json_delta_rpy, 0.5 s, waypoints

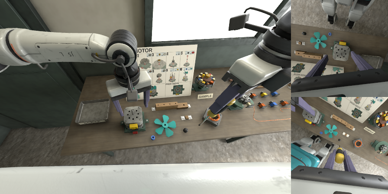R 302 -228 1082, 0 0 -100, 41 -91 0, 29. L 364 44 971, 0 -1 -100, -36 93 0, 97. Base. Head -1 54. Camera 143 -1 1353, 59 -1 -81, -2 -100 0

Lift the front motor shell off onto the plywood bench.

{"right": {"position": {"x": 0.0, "y": 0.1, "z": 0.3}, "grip": 0.00}, "left": {"position": {"x": 9.4, "y": 12.0, "z": 1.4}, "rotation": {"roll": 0.4, "pitch": 0.1, "yaw": -15.2}, "grip": 0.81}}
